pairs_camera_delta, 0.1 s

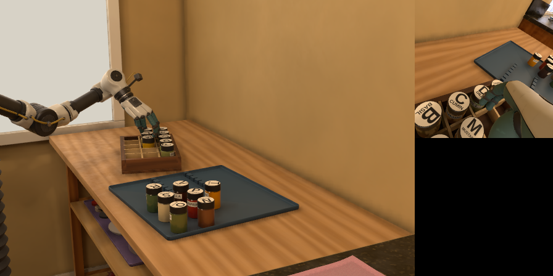R -214 -25 2100, 19 88 44, 74 17 -65, 59, tips 16 10 124, 24 83 126, 7 83 126, -10 41 60, -22 40 54. Base. Camera 637, -1 -96 -26

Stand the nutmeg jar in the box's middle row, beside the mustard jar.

position x=+17 y=+5 z=-51 rotation rx=-0.1 ry=+0.0 rz=+0.1 grip=-1 thumb thumb_x=-1 thumb_y=+0 thumb_z=+0 index index_x=+0 index_y=+1 index_z=+0 middle middle_x=+0 middle_y=+0 middle_z=+0 ring ring_x=+0 ring_y=-1 ring_z=+5 little little_x=+1 little_y=-1 little_z=+3 | base forward=+0 left=+0 turn_left=+0.0
